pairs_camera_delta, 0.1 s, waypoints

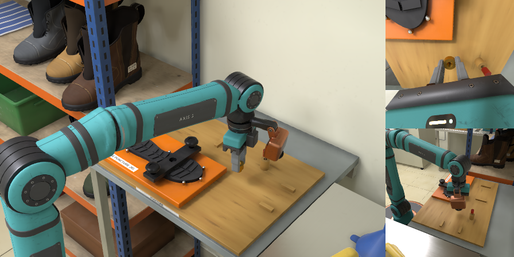R 123 94 1428, 1 81 58, 46 -52 72, 26. Camera 981, -1 -81 -58

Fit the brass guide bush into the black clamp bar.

position x=-58 y=-32 z=-8 rotation rx=+0.1 ry=-0.3 rz=+0.4 grip=-26
